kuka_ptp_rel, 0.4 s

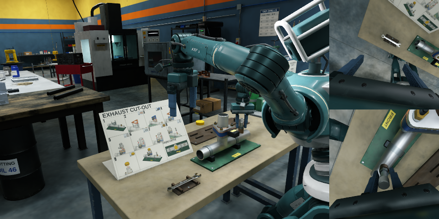R joints 102 51 -105 130 -88 81 135, 340 -172 103, 0 0 -100, 85 53 0, 30. L joints -5 121 26 105 126 -99 27, 352 370 335, 0 0 -100, 0 -100 0, 110. Torso joints 374. Base. Camera -59 1002 554, 59 -76 -28, -80 -60 -4

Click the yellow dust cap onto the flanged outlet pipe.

R: PTP_REL {A1 2.04, A2 0.25, A3 1.90, A4 0.00, A5 3.18, A6 1.97, A7 -0.42}
